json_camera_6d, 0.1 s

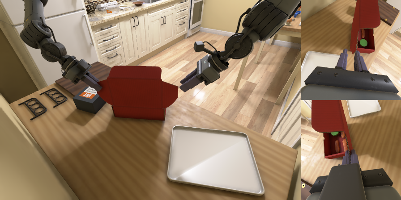R -217 -56 697, 72 61 33, -21 64 -74, 6. L 126 -55 604, -64 48 60, 21 -64 74, 24. Base. Camera 1430, -6 -76 -64
{"right": {"position": [-0.217, -0.056, 0.697], "rotation": [0.663, -0.464, -0.587, -0.210, 0.637, -0.741], "gripper": 0.006}, "left": {"position": [0.126, -0.055, 0.604], "rotation": [-0.742, -0.593, -0.312, 0.205, -0.644, 0.737], "gripper": 0.024}, "base": [0.000, 0.000, 0.000]}

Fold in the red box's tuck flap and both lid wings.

{"right": {"position": [-0.217, -0.057, 0.697], "rotation": [0.663, -0.462, -0.589, -0.211, 0.639, -0.739], "gripper": 0.000}, "left": {"position": [0.125, -0.055, 0.606], "rotation": [-0.742, -0.596, -0.306, 0.206, -0.638, 0.742], "gripper": 0.024}, "base": [0.000, 0.000, 0.000]}
